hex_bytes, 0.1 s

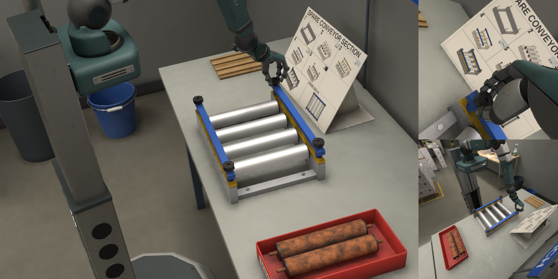R 100 1084 1736, 1 100 -2, 82 0 58, 25, tips 13 26 124, 24 67 126, 5 67 125. Base. Camera 1220, -7 60 79, 99 12 0

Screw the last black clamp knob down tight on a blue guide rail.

7F98057FE7ED8768AAE43800800800800800800807815802800800800
